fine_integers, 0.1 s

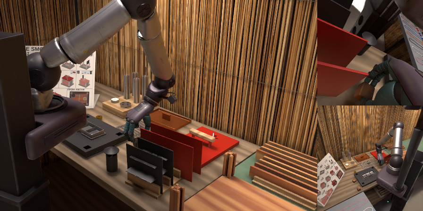R 306 -196 58, 0 0 -100, -81 58 0, 27, tips 15 25 124, 24 67 125, 6 68 125, -10 40 61, -21 41 55. Base. Camera -674 -709 654, 84 38 -39, 41 -91 2
30590,-19554,5780,14373,-27932,10,2746,1474,2480,12410,2370,6687,12527,597,6765,12478,-973,4024,6065,-2079,4055,5452,0,0,0

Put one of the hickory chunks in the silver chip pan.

30271,-14899,9226,15456,-27342,-8,1253,1591,3721,12111,2288,5989,12340,565,6194,12287,-977,4022,5825,-2016,4078,5395,-8,9,0
